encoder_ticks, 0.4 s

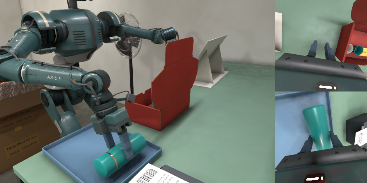R joints 71 48 -78 73 70 -66 -60, 611 -338 47, 34 0 -94, 94 -5 34, 55. L joints 67 54 -67 109 62 -85 50, 508 243 118, 35 -1 -94, -3 -100 0, 26. Torso joints 332. Base. Camera 934 -671 401, -57 74 -35, 80 60 -3
2854,2593,1160,2884,2839,1297,1368,55,2805,2657,1287,3288,2759,1083,2612,26,332,0,0,2048

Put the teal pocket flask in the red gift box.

2928,2651,1163,3012,2866,1203,1425,45,2806,2656,1287,3287,2760,1082,2611,26,331,0,0,2048
